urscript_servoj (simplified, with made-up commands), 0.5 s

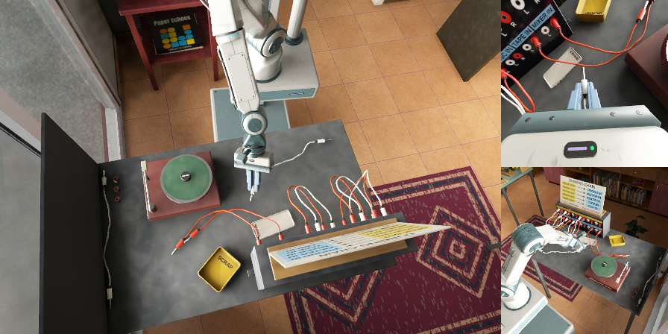R joints 58 29 53 127 76 -15 -71, 573 -98 78, 60 -4 -80, -37 -90 -24, 10. Torso joints 393. Camera 882 -194 1020, -37 9 -93, 12 99 5
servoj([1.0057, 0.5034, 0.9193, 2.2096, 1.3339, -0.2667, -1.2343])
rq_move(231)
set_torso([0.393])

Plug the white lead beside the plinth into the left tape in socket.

servoj([1.0974, 0.8425, 1.1893, 1.9849, 1.9186, -0.3359, -2.1790])
rq_move(255)
